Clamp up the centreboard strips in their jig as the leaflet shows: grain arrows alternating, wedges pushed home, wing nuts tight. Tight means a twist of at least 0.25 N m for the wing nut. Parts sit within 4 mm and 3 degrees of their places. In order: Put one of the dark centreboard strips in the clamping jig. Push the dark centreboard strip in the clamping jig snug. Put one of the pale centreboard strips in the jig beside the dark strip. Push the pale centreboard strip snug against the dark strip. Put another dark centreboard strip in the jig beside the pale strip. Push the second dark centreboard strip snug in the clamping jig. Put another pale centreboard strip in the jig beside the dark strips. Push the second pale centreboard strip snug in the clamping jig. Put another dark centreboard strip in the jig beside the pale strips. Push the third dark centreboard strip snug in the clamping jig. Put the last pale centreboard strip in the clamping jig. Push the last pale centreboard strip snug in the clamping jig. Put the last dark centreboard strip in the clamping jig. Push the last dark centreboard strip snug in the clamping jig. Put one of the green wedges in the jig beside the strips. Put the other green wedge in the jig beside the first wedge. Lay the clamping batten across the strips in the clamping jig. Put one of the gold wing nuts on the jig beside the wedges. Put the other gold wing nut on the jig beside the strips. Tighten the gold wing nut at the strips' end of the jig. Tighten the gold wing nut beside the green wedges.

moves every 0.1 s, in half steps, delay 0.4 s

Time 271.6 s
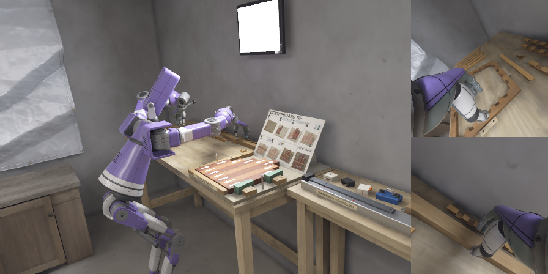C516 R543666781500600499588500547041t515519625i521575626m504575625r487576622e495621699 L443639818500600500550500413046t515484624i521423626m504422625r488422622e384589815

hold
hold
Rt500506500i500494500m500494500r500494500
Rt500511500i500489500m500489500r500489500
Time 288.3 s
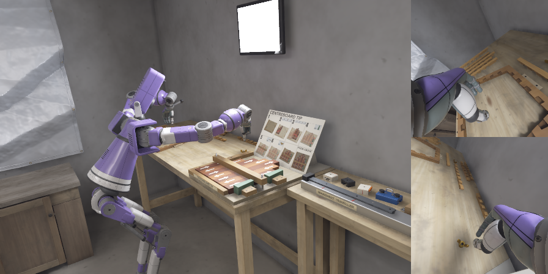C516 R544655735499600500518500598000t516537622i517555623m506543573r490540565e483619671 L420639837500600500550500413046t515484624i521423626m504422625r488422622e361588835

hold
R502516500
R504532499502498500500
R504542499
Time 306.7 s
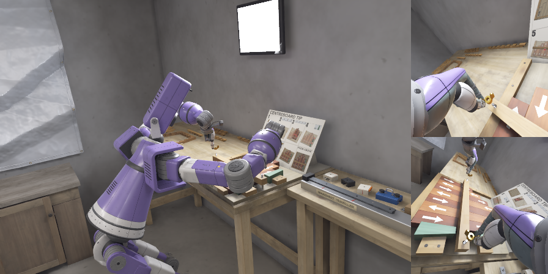C516 R549643595496600504493495600000t515540624i517554626m507545564r490542557e512618515 L493643683505600506498506400000t515460624i516446626m507455564r490458558e434587704

R500510500 L500510500
R500508500 L500510500
R500508500 L500508500
R500508500 L500508500
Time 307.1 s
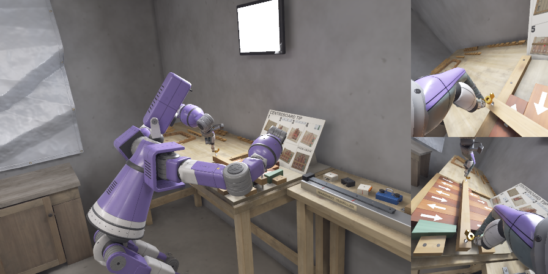C516 R549647595495600508494491599000t515540624i517554626m507545564r490542557e511620513 L493648683505600506498506400000t515460624i516446626m507455564r490458558e436589705

R500506500
hold
hold
hold
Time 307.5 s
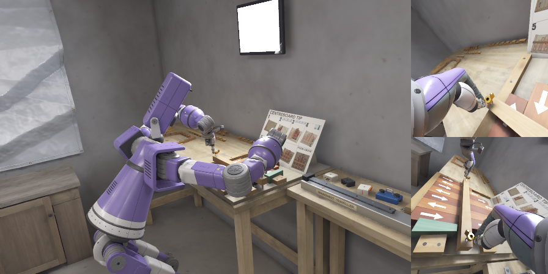C516 R549649595495600509494491599000t515540624i517554626m507545564r490542557e511620512 L493649683505600506499506400000t515460624i516446626m507455564r490458558e436590705

R499502504500460500500 L500502500e501494496
R497504510500420500500 L500504500502500500500e501488494
R496506517500394500500 L500506500e501484492
R492506515498392500500 L500508500e499486494
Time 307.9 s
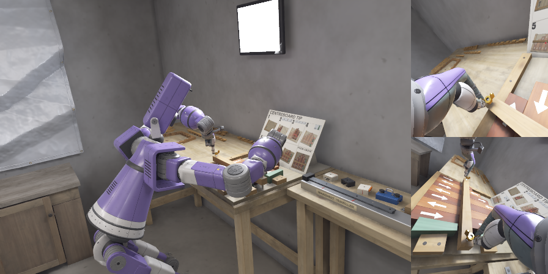C516 R549650595495600509494491599000t515540624i517554626m507545564r490542557e510621512 L493650683505600506499506400000t515460624i516446626m507455564r490458558e436590705

R490506512498402500500 L500506500e499490496
R491504509498428500500 L500506500500508500500
R498504502498496500500t502509498i500494498 L501504506498544500500
R503504495498562500500e478502430 L502504512498582500500
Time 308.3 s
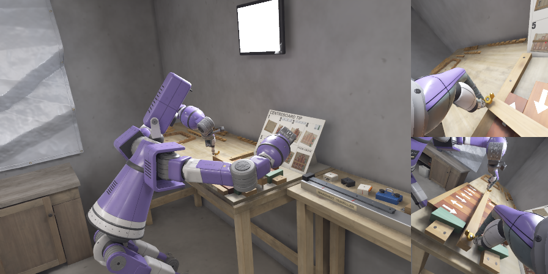C516 R549651597492599505443491582000t515540624i517554626m507545564r490542557e517622524 L493651683505600507499507400000t515460624i516446626m507455564r490458558e436588704

R506502489500600500500 L504502514500602500500
R506502487500602500500 L506502513502602498500
R507502491502568502500 L507502509502568498500
R503502495502528502500
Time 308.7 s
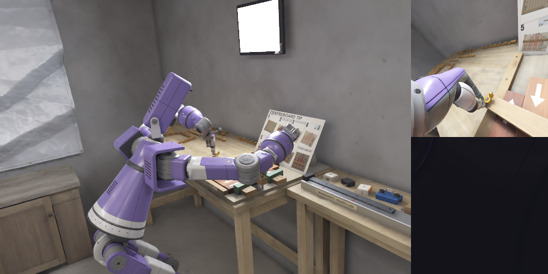C516 R548652598490600502423491563000t516538625i517553625m507545564r490542557e523622539 L493652684506600505479506402000t515461624i516447626m507455564r490458558e434588705

L502502502
R502502500500502500500
R502502500
Rt502505498i501493498 L502502502t501493498i501506498
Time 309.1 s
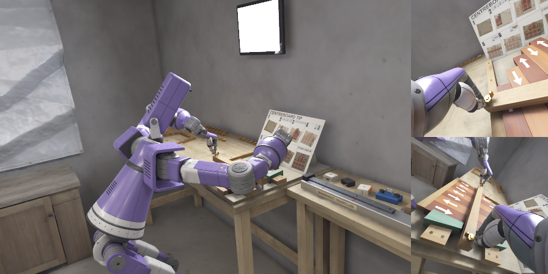C516 R549652596493600507468491594000t515540625i516555626m507545564r490542557e515622520 L494652685509600502430508429000t516461625i516447626m507455564r490458558e415594714

R500502500495500497500t500502499i500498499 L504502501499500504500t500498499i500502499
R498502500493502491500t500499500i500501500 L504502501497500510500t500501500i500499500
R497502505491500491500t500498500i500501500 L507504503498500512500t500501500i500498500
R497502507493500491500i500502500 L507502505497500510500t500501500i500498500
R497502508t501497500i500502500 L507502507t500501500i499497500
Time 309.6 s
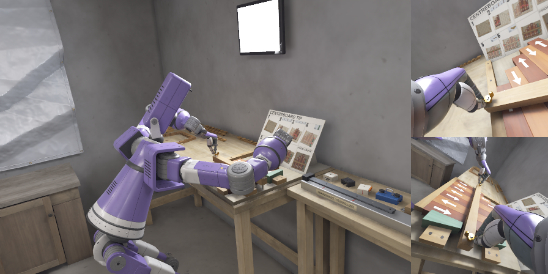C516 R549652596493599507470491595000t515541625i516555626m507545564r490542557e515622519 L494652686509600502430508429000t516461625i516447626m507455564r490458558e414594715

R497500508t500494500i499506500m500500502r500499501 L505502509502500502500t500504499i499493500m500500502r500500501
R497500507502500502500t501488499i499510499m500499505r500499505 L505502509t500509499i499489500m500501505r500501504
R499502504t501482499i499514500m500500504 L507502509502500498500t500515498i499485500m500500504r500501505
R498502502t501481499i500516500m500499506r500499506 L507500509502500498500t499521498i499483500m500501506r500501505
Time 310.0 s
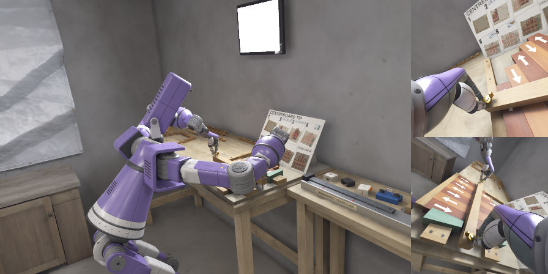C516 R549652597499600502470498595000t514538625i516556626m507545564r490542557e515621519 L495652686502600500430501429000t515465625i516445626m507455564r490458558e416593714

R496500501502500500500t500483500i500517500m500499505r500499505 L505500507502500498500t500521499i500482500m500501505r500501504
R494498499504500501500t500485500i500517499 L505500507502500498500t500517500i500482500r500501503
R491498495t500487501i500515500m500500502 L505500507502500498500t500510501i500485500m499500502
R489500495t500491500 L507500507r500500501
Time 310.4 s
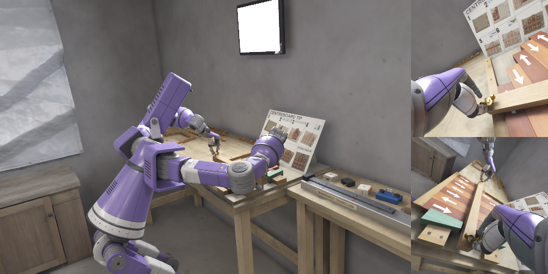C516 R548652598499600502470498595013t515527624i515566625m507544568r490541561e515621519 L496652688501600501430502429014t516475624i515435626m507456568r490459561e417594714

R487500496502500500500i500504500m500500501 L507500507502500498500m500500501r500500501
R484500498t500499500 L507500507
R482500501 L507498507
R479500505 L509498509
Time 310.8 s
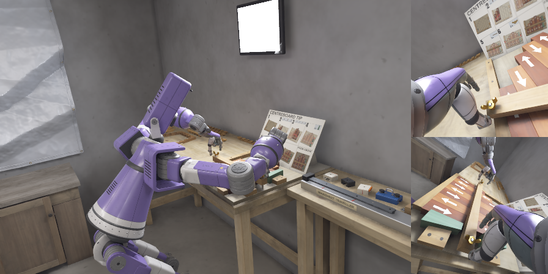C516 R547652598499600504470496595043t515507624i515587625m507543573r490540566e514622518 L497652689503600502430504429047t515497624i515413626m506457573r490460565e416594714

R477500509 L509500509
R478500515e500494500 L509500507
R481500519e503494504 L509500507
R487498524e505494507 L511500508
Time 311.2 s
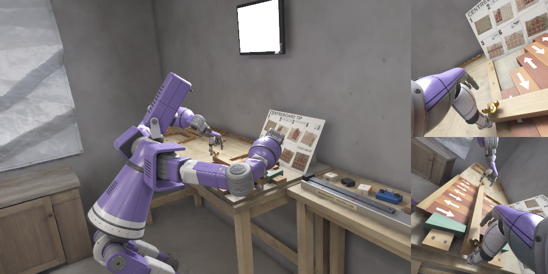C516 R544652597499600505470495595050t515502624i515591625m507543574r490540566e513622516 L499652691504600503430505429051t515498624i515409626m506457574r490460566e417594714

R490500526e511500517 L513500508t500498500
R498498529 L515500508
R502500530 L519500507t501494501
R508500529t499505500 L523500505t502493501
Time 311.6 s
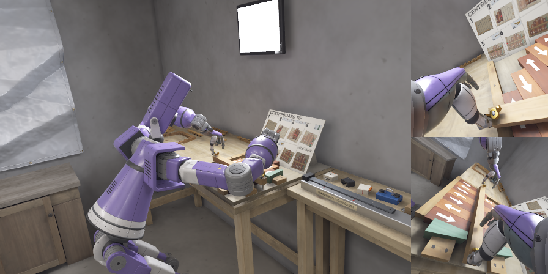C516 R539652600499600505470495595050t515502625i515591625m507543574r490540566e512621515 L500652692504600503430505429052t515499624i515409626m506457574r490460566e417595714

R514500524500500500500t497506500 L524500501t503492501
R519500519t496506500 L525500494t505491501e523488489
R522500515t493507500 L525500488e525490488
R525500506t491507500 L520500483t510492502
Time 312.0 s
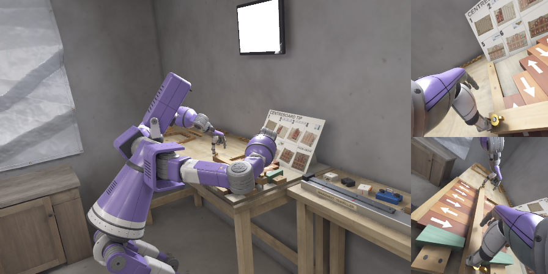C516 R538652605498600505470495595053t518499624i515591625m507543574r490540566e515621519 L503652694504600503430505429055t513502624i515409626m506457574r490460566e419595714

R526500498t491506500 L513500478t513494502
R525500490t491504500 L504500475t511497501
R520502483t492500500 L496502474t509501500
R515502478t495497500 L491502477t506504500
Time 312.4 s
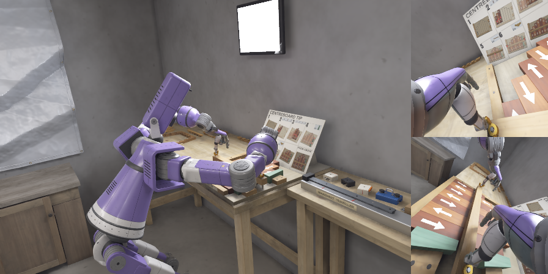C516 R541652609498600505470495595051t520501624i515591625m507543574r490540566e517621523 L507652693503600503429505429050t507497623i515409626m506457574r490460566e423593712

R508502475t497494500 L485500480t504507500
R502502475t499492500 L480500487t501508499
R497502476t501492499 L477500493t498508499
R489500477t502492499 L478500499t497508499
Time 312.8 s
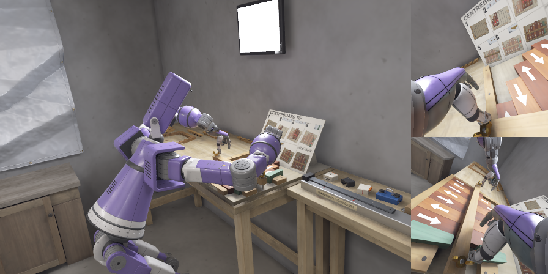C516 R545652608498600505470495595042t513510624i515591625m507543574r490540566e517622524 L508652689504600503430505429042t518489625i515409626m506457574r490460566e426593711

R483500480t504492499 L478500503t496508499
R480500487 L479500511t495507499
R479500493t506495500 L482500517t494505499
R478500501t507497500 L489500520t493503499
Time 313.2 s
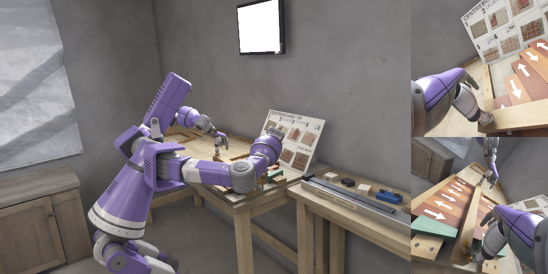C516 R546652604499600505470495595046t509506625i515591625m507543574r490540566e516622521 L505652686504600503430505429046t522494625i515409626m506457574r490460566e424593711

R477500505 L493500523t492502499e482500505
R479500511t507500500 L499500524t492500500
R482500517t506502501 L505500523t492498500
R487500522t506503501 L511500521t493496500
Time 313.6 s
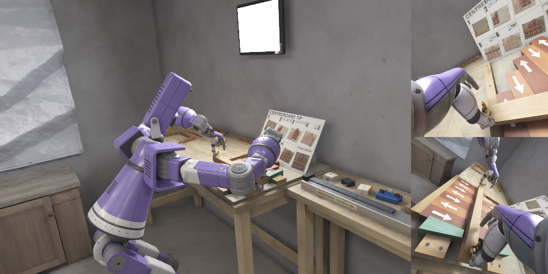C516 R542652601499600505470495595052t510500624i515591625m507543574r490540566e514622518 L501652688504600503430505429052t521500624i515409626m506457574r490460566e420594713

R493500523t504504501 L517502518t494494500
R501500524t503506501 L522500511t496494500
R507500523t502508501e511494519 L523500507t498494500
R511500521t500509501 L524500501t500494501
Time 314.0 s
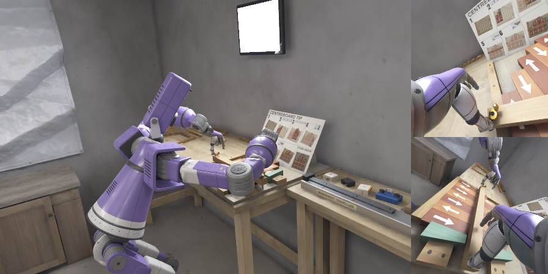C516 R538652603498600505470495595055t515497624i515591625m507543574r490540566e514622517 L501652692504600503430505429056t516504624i515409626m506457574r490460566e418594714

R517500518t498510501 L521500495t502494501
R520500513t497509501 L518500487t504494501
R523500507t495509500 L516500484t506494501
R526500500t494506500 L513502478500500500500t508495501
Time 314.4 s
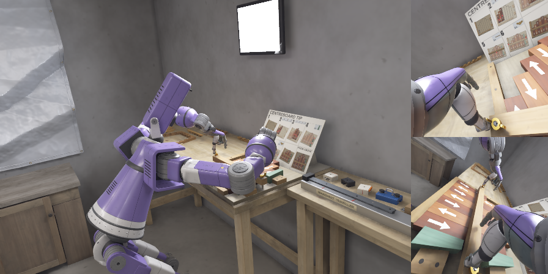C516 R538652607498600505470495595055t519497624i515591625m507543574r490540566e515622520 L504652694504600503430505429053t510501623i515409626m506457574r490460566e420595713

R525500494t493504500 L507502477t510497501
R522500487t492500500 L500502474t511499501
R519502481t493497499 L494502475t511502501e507488493
R513502478t494494499 L489502477t510505501
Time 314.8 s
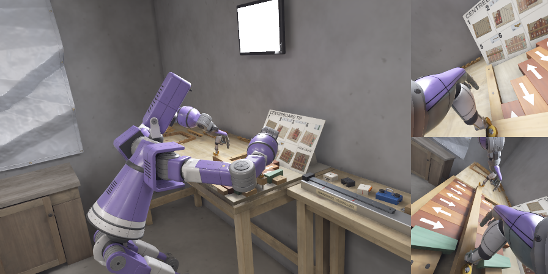C516 R541652609498600505470495595047t521505625i515591625m507543574r490540566e517622523 L508652693504600503430505429049t508496624i515409626m506457574r490460566e423594712

R508502475t496492499 L483502480t507507500
R501500476t497491499 L478502489t503508499
R495500477t499490499 L477500495t500508499
R487502478500496500500t501490499 L476500503t498508499
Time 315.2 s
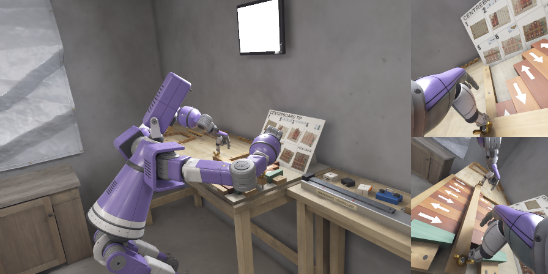C516 R545652608498600505470495595041t515511625i515591625m507543574r490540566e517622524 L508652689504600503429505429042t514490625i515409626m506457574r490460566e425593711

R479502481500494500500t503492500 L479500507t497507499
R476502487500492500500t504494500 L482500515t495505499
R475500496500492500500t505496500 L486500518t494504499
R476500501500492500500t507498500 L491500522500498500500t493502500
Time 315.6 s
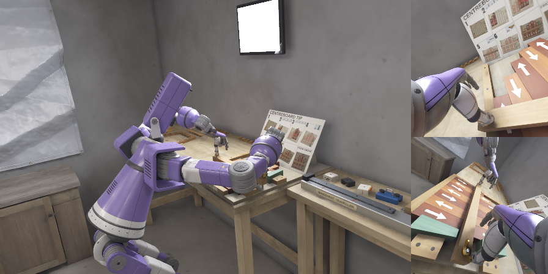C516 R546652603498600505470495595046t510506624i515591625m507543574r490540566e516622521 L504652686504600503430505429047t522495625i515409626m506457574r490460566e424593711

R477500507500494500500t507500500 L496500525500496500500t492501500
R479498511500494500500t507502501 L501500524500494500500t492499500
R480498517500492502500 L507502523500494500500t491497500
R487500522500492502500t505504501 L513502520500494500500t492495500
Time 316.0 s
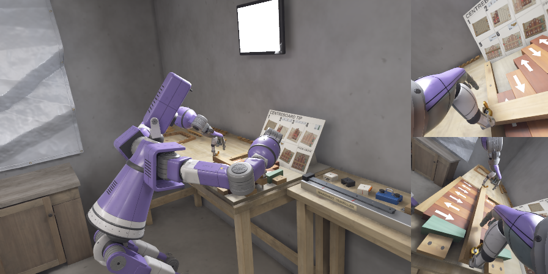C516 R541653601498600505465495593053t510499623i515591625m507543574r490540566e514622518 L501652689504600503430505429053t521500624i515409626m506457574r490460566e420594713

R494500525500492500500t504506501 L517500518500494500500t493494500
R499500524500494500500t503507501 L520500511500494500500t496493500
R505500521500494500500t501508501e511494521 L523500505502494500500t499492500
R513500518500492500500t499509501 L522500497502494500500t501492501e527490488
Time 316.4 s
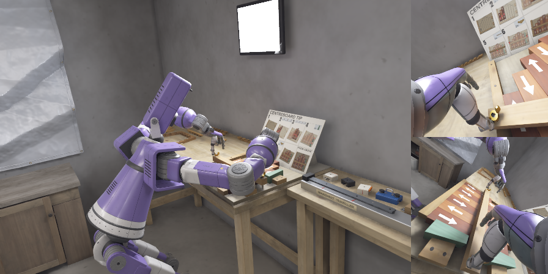C516 R537652603498600505460495591056t515496624i515591625m507543574r490540566e514622519 L501652693504600503433505426056t517504624i515409626m506457574r490460566e419594714

R516500516500492500500t498510501 L519500491500492500500t503493501e526486486
R520500509502492500500t496509501 L516500486500492500500t505495501e525490488
R523500503502492500500t495507500 L514500482500492498500t508496501
R524500497502492498500t494503500 L509500478500492498500t510498501
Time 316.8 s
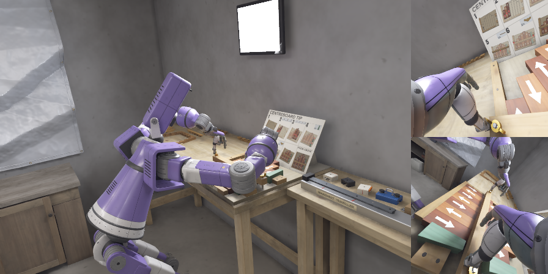C516 R537653607497600504455495589055t519497624i515591625m507543574r490540566e517622523 L504653695503600503436505424053t509500623i515409626m506457574r490460566e422595713

R523502491500492498500t493500500 L503500477500494500500t511500501
R520502485500492500500t493497500 L495502477500494500500t511502501
R514502482500492500500t493494499 L491502477500492500500t510505501
R508502487500494500500t494492499 L492502485t507508500
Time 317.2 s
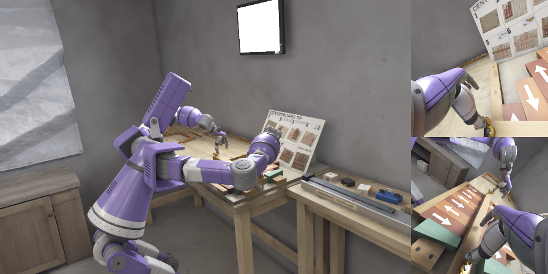C516 R540652608497600505451494587045t521507625i515591625m507543574r490540566e518622527 L507652693503600504440505420047t507494624i515409626m506457574r490460566e426593711

Rt496490499 Lt503509500
R504500497t499489499 Lt500509499
Rt501490499 Lt498508499
Rt502491499 Lt497507499
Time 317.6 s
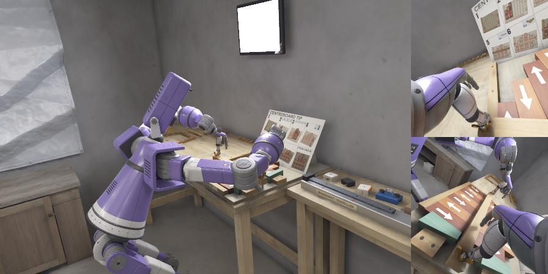C516 R543652606497600504446495584041t516511625i515591625m507543574r490540566e519622528 L506652690503600504443505418042t517490625i515409626m506457574r490460566e429592710

Rt503493499 Lt496506499
Rt504494499 Lt495505499
Rt504495499
Rt504496500 Lt496503499
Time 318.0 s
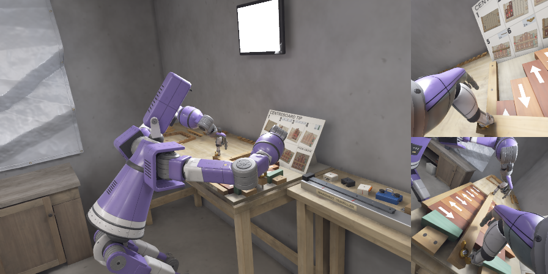C516 R543653605497600504445495583048t512504624i515591625m507543574r490540566e519622528 L506653689503600504444505417049t521497625i515409626m506457574r490460566e429592709

Rt504498500 Lt496502499
Rt503499500
Rt503500500
R499500496t503501500 L496500499t497501500
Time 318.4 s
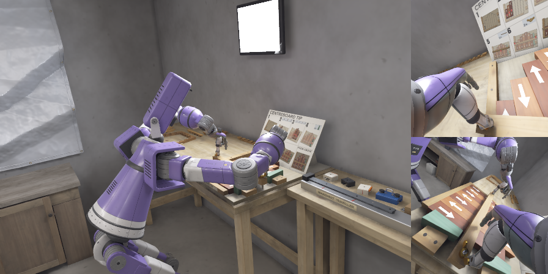C516 R543653605497600504445495583052t514500624i515591625m507543574r490540566e519622528 L506653689503600504444505417052t518500624i515409626m506457574r490460566e429592709

R498500488500498500500 L487500496500498500500
R495500480500494500500t503501500 L479500495500496500500
R491500477500492500500 L475500498500494500500
R486500476500492500500t503499500 L476500501500494500500t497501499
